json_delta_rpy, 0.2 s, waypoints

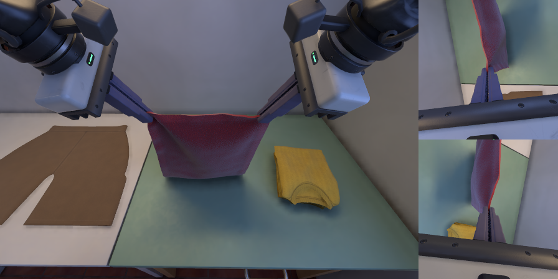R 437 -100 1152, 41 25 -88, 90 4 43, 3. L 427 156 1151, 44 -21 -87, -90 -4 -44, 3. Base. Head 3 45. Camera 151 4 1361, 70 4 -71, 5 -100 0

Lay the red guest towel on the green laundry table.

{"right": {"position": {"x": -20.4, "y": -0.8, "z": -23.7}, "rotation": {"roll": -1.2, "pitch": 3.4, "yaw": -0.5}, "grip": 0.00}, "left": {"position": {"x": -21.3, "y": -1.4, "z": -22.7}, "rotation": {"roll": 0.8, "pitch": 3.5, "yaw": 0.5}, "grip": 0.00}, "base": {"forward": -0.1, "left": 0.0, "turn_left": 0.0}, "head": {"pan": 0.0, "tilt": 0.1}}
